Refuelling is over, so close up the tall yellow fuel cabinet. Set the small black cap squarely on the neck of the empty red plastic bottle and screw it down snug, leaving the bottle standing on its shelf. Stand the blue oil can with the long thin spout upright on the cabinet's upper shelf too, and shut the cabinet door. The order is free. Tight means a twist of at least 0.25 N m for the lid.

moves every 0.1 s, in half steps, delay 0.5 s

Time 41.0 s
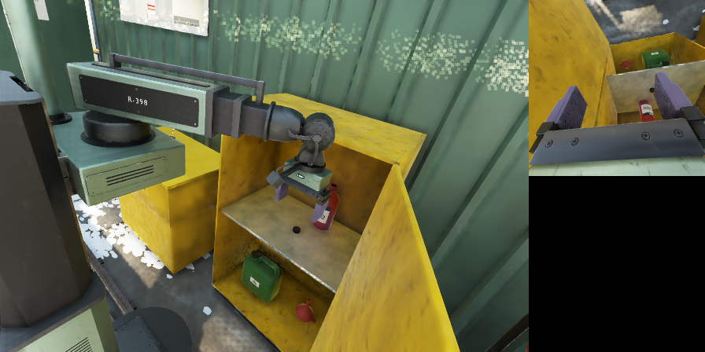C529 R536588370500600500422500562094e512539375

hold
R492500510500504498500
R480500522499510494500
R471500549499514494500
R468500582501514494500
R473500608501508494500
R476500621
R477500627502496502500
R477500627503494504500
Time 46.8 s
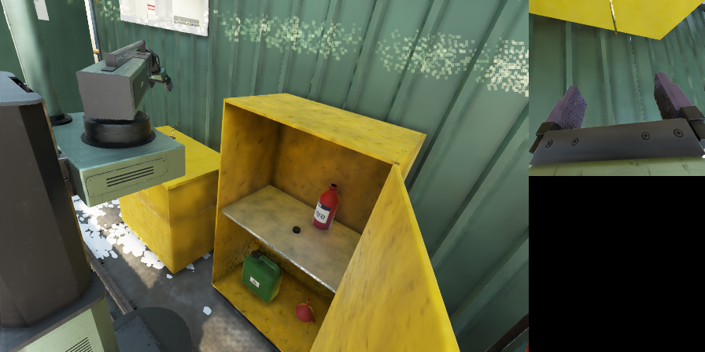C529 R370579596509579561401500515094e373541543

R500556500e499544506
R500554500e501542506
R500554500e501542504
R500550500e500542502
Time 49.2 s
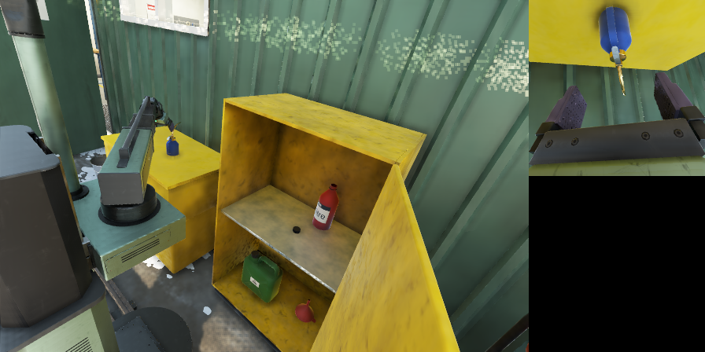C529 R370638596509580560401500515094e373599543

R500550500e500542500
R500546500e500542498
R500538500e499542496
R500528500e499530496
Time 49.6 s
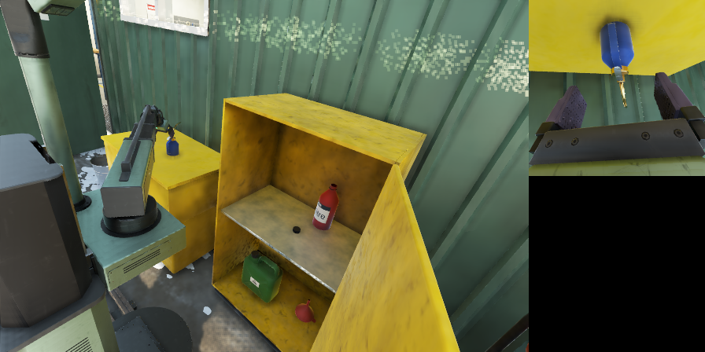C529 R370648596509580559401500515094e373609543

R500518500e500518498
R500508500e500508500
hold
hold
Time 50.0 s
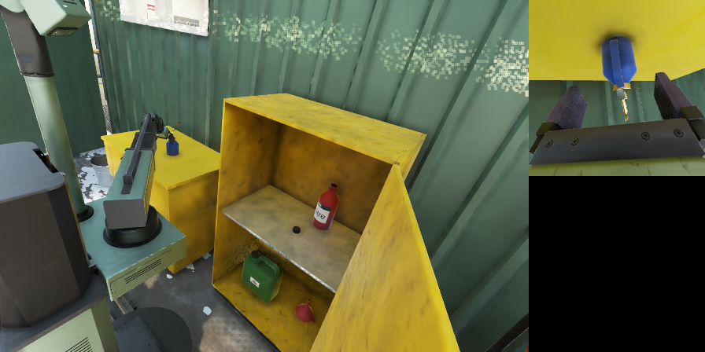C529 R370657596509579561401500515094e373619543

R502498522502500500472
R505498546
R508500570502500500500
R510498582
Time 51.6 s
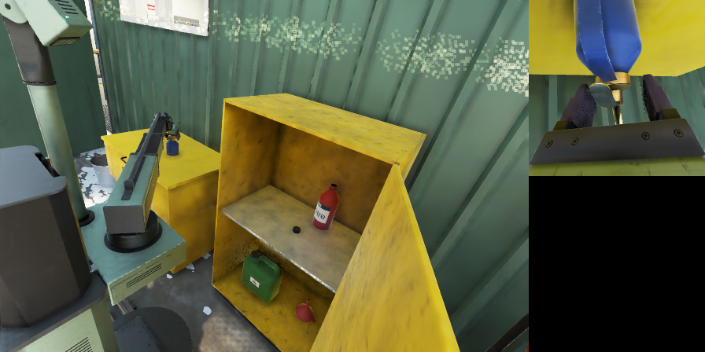C529 R373659622509578562401500515066e375621568

R500498500500500500490
R500500500500500500490
R500500498500500500490
hold
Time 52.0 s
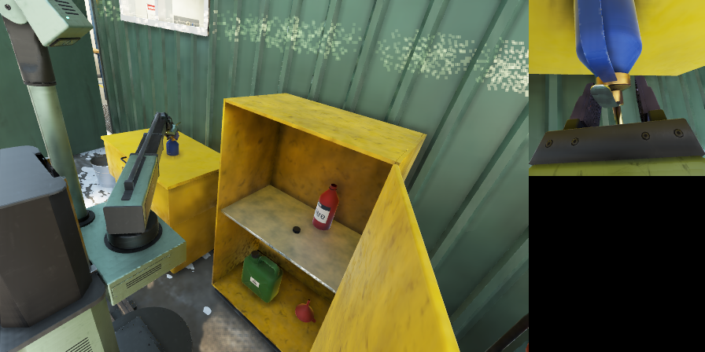C529 R373659622509577563401500515039e375622568

hold
R500500500
hold
hold
R499488494510500498500
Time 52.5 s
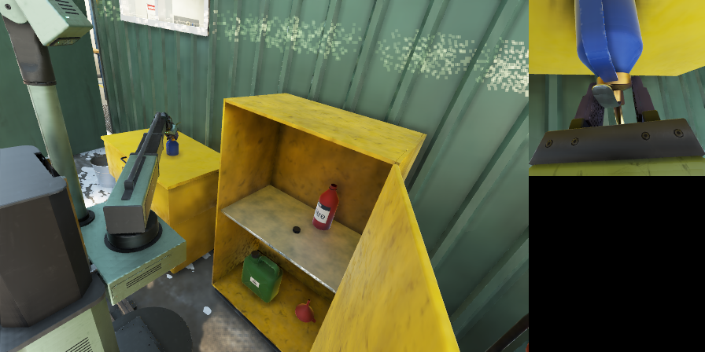C529 R373659622509578562401500515039e375621568

R495478485518496498500
R481478457518480498500
R469482429514462499500
R460488402508448500500
R454496385502442500500
R454498377500440500500
R460498373500440500500
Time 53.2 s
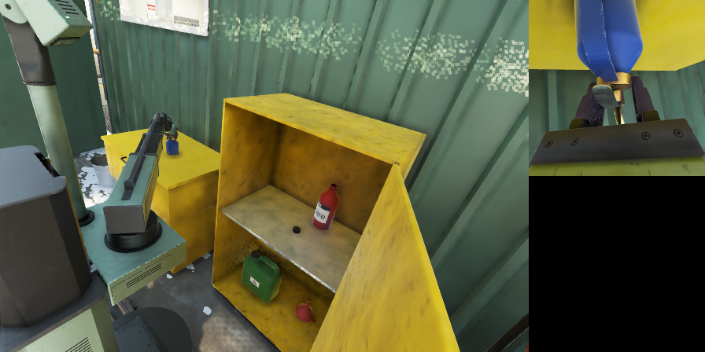C529 R372656620508572569401500511039e375621560

R466500372500444500500
R470500371500446498500
R476500370500446498500
R480500369498448500500
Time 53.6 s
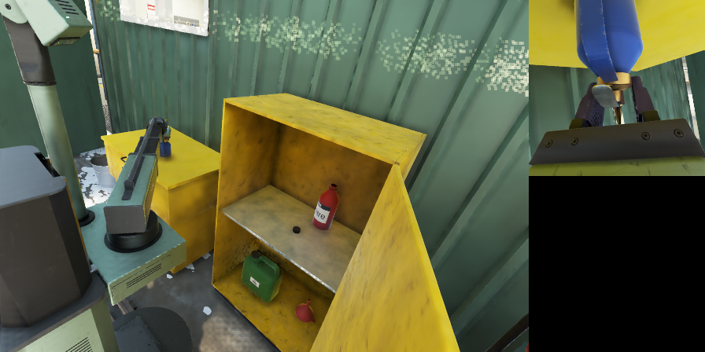C529 R363655598479568570404500472039e380621536

R483498369498450500500
R489498367500450500500
R493500367500452500500
R497502366500452500500
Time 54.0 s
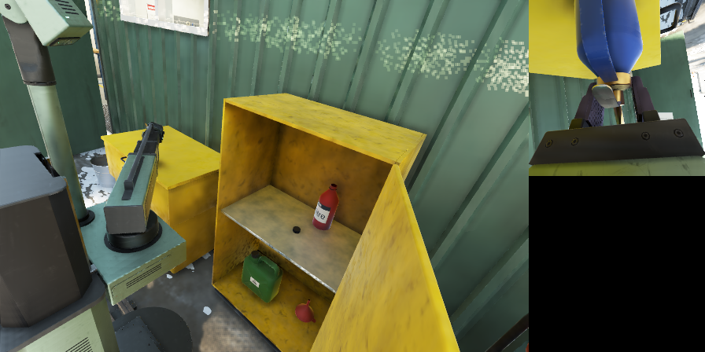C529 R355655569453568556424501435039e386621516

R503500367500452500500
R509500372500454500500
R510500390498462500500
R510500410498468500500
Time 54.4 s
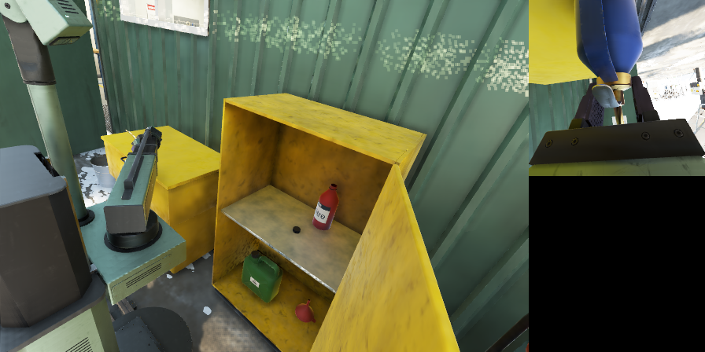C529 R352654540435568534453500412039e391621497

R510500431500474500500
R508498447500482500500
R505498473498490500500
R502500491
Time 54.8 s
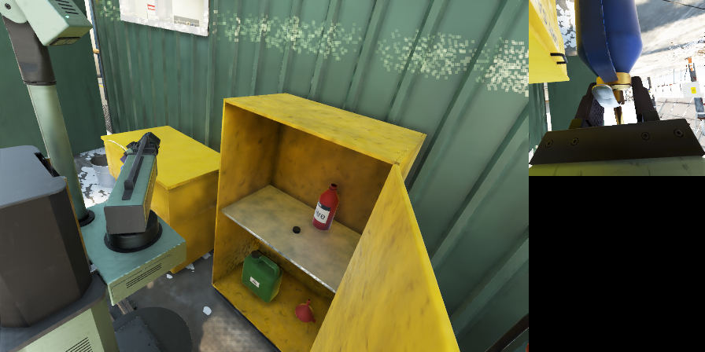C529 R353654512428568511485501401039e395621481

hold
hold
hold
B500497494
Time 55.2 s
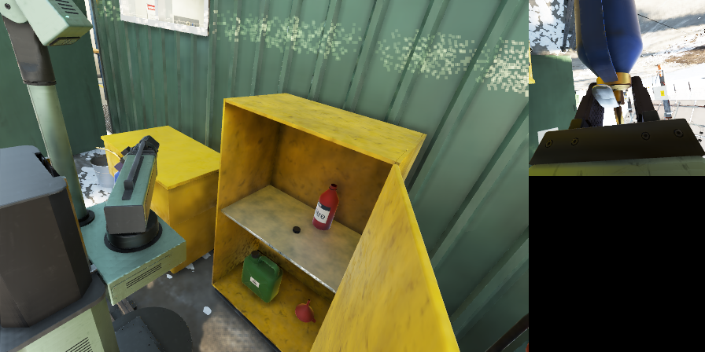C529 R354654498427568499502500400039e397621475

B500493482
B500488470
B500484459
B501479448
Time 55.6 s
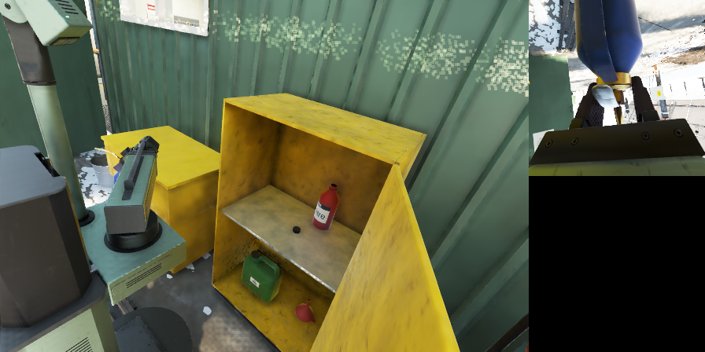C529 R354654498427568498503500400039e397621475

B502475439
B504473433
B506471429
B507470426
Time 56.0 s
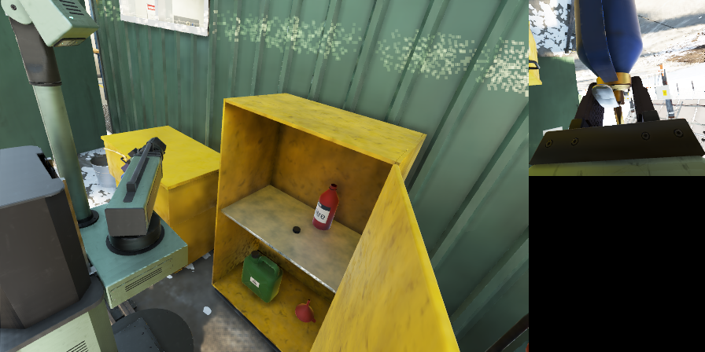C529 R368655499427568504494500400039e409621473

B508470425
B510471426
B512474430
B512477436
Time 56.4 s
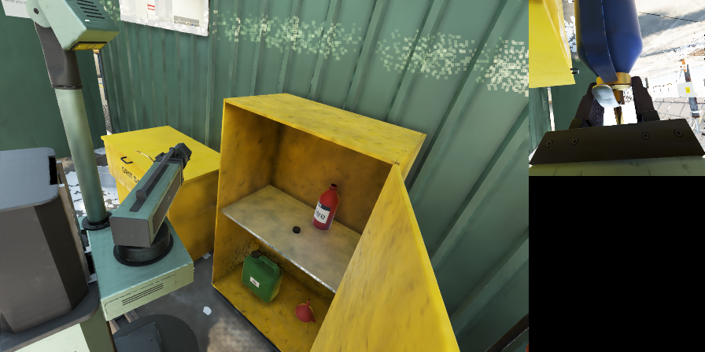C529 R403655500429568519474500403039e437621465

B511480443
B510484452
B508488463
B506492474
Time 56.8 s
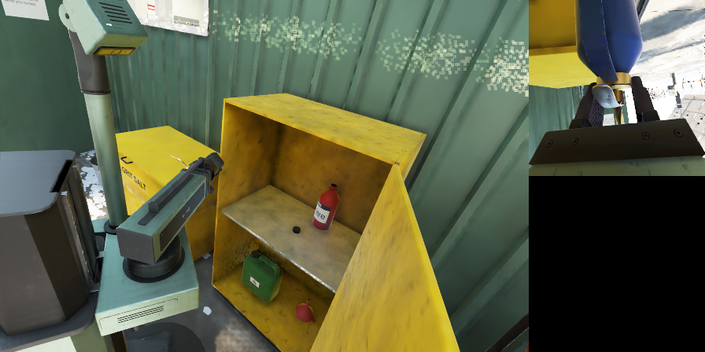C529 R443654493435568534453500412039e468621452

B504496486
hold
hold
hold
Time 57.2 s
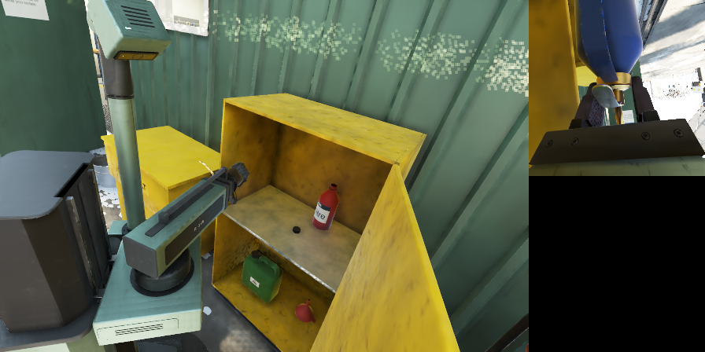C529 R469655485441568544440500420039e488621441

hold
hold
R524502497498506498500
R550506496495512495500
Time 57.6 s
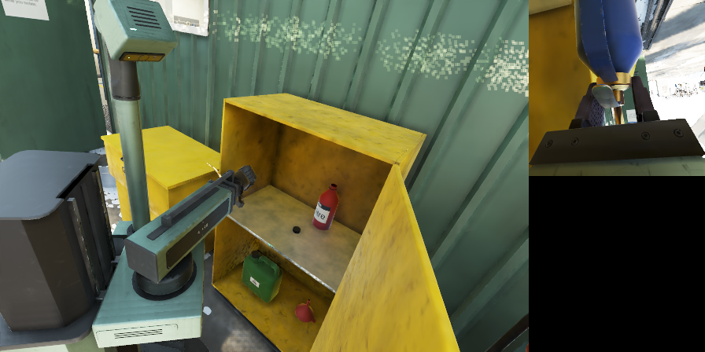C529 R473654484442568545438500422039e491621439

R580512502493522493500
R602514512492534491500
R614516530490546490500
R615516546488556490500
R617516556486568493500
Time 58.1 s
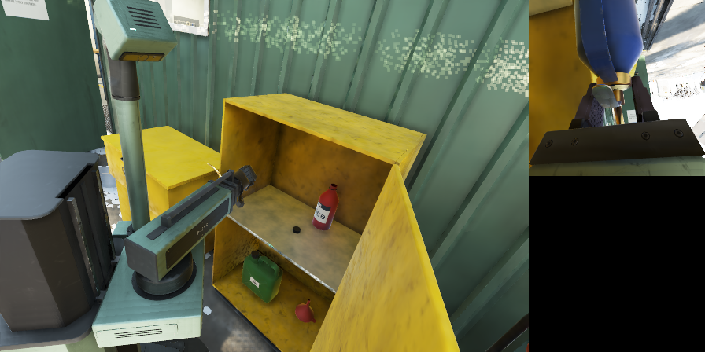C529 R476655484445569546436499424039e494621438

R617516554487578495500
R612514540487584497500
R603512526487586498500
R584510511488580500500
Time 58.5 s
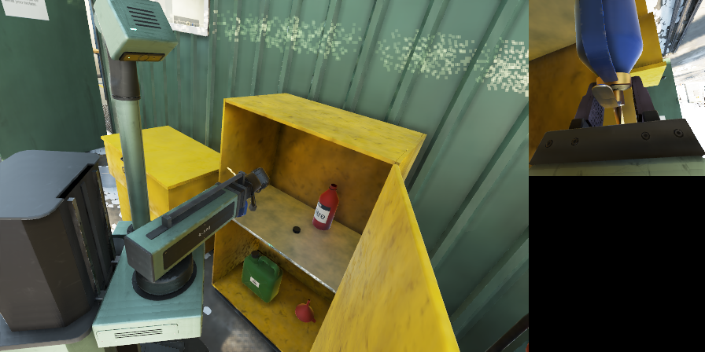C529 R499658488464576554417499445039e505621441

R563508499490568500500
R544506493492552502500
R529504492494538501500
R515502495498522500500
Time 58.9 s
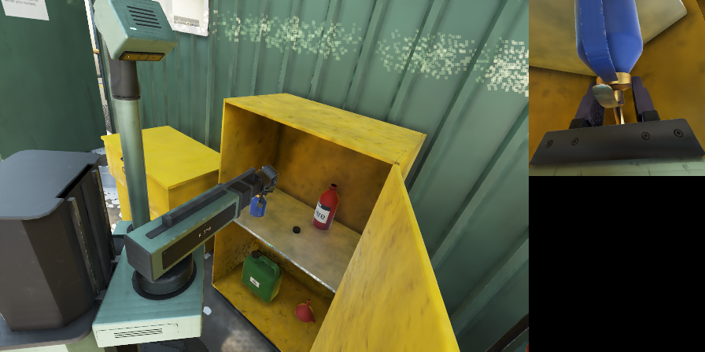C529 R524662498500583556400499501039e512621450

hold
hold
hold
hold
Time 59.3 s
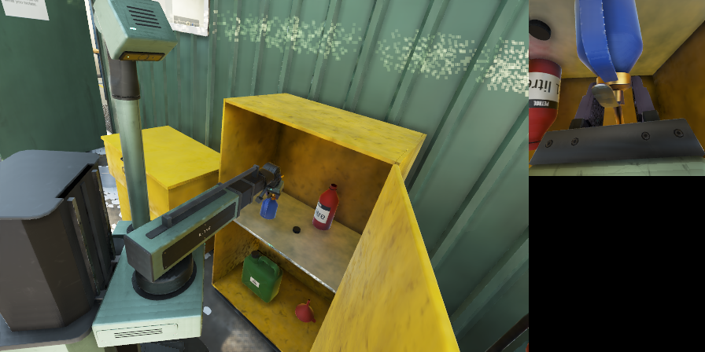C529 R537663498523587544411500546039e513621455

R500506500e500506500
R500518500e500520500
R500534500e500532502
R500546498e500542502
R500550498e501544504
R500546500e500544502
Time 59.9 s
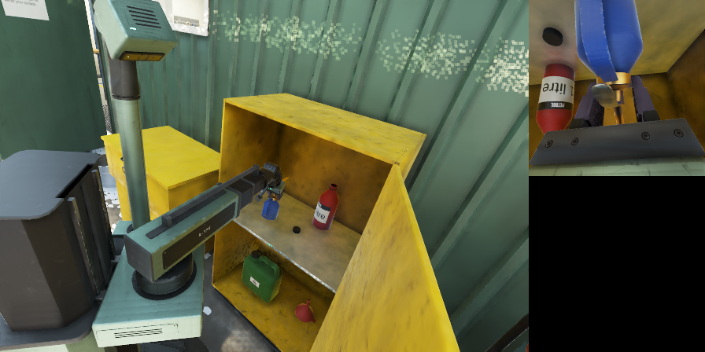C529 R538663497525587543414500551039e513621455

R500534500500500500500e498536500
Re500516500
hold
hold
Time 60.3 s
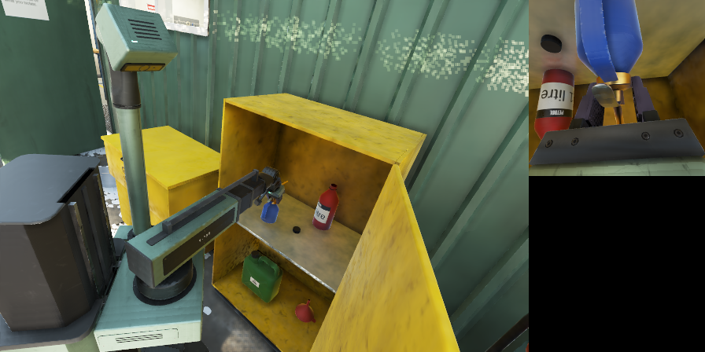C529 R538671497525587542414500551039e513630455

hold
R500498500500500500500
hold
hold
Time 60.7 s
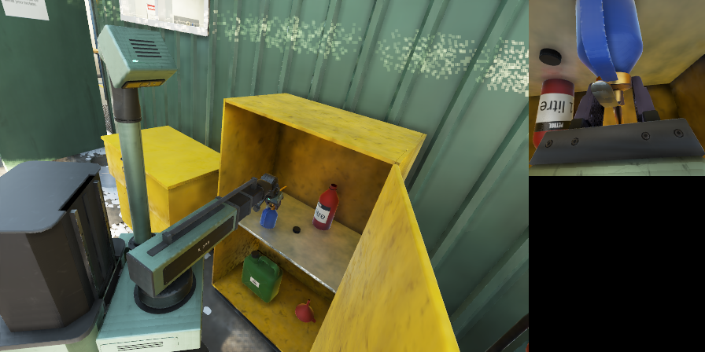C529 R538677497525587542414500551039e513634455

hold
hold
R500502500500500500525
hold
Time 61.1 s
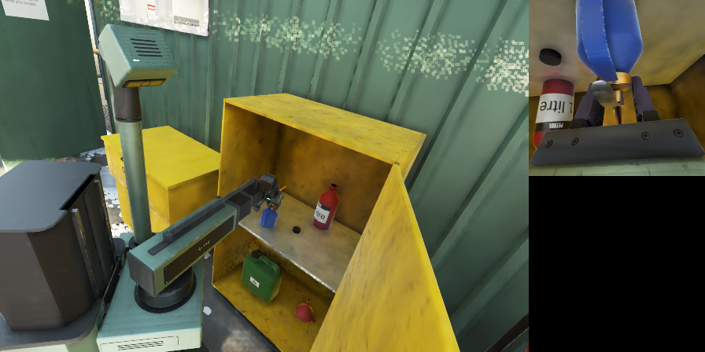C529 R538677497525587542414500551039e513634455

hold
hold
hold
hold
hold
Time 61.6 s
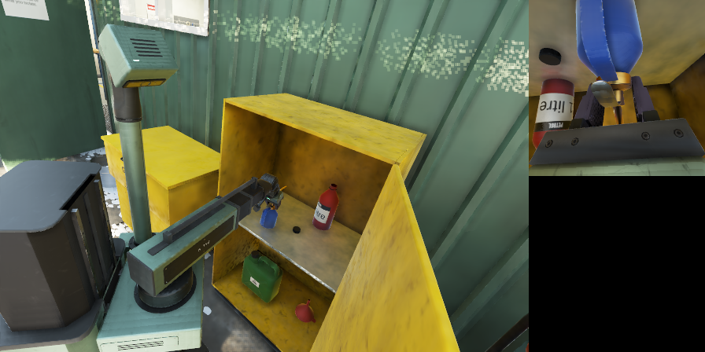C529 R538677497525587542414500551039e513634455

hold
hold
hold
R488500482500500500503
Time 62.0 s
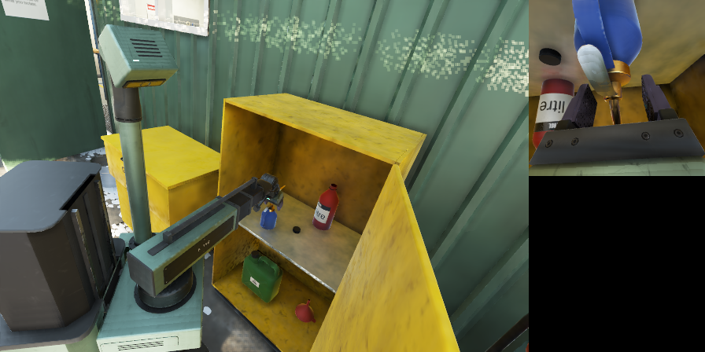C529 R538677497525587542414500551064e513634455

R478500464
R474500450497492496500
R477500446496480489500
R486496440491458475500
R496494440485438464500
R505494446481426457500
R514494456479422455500
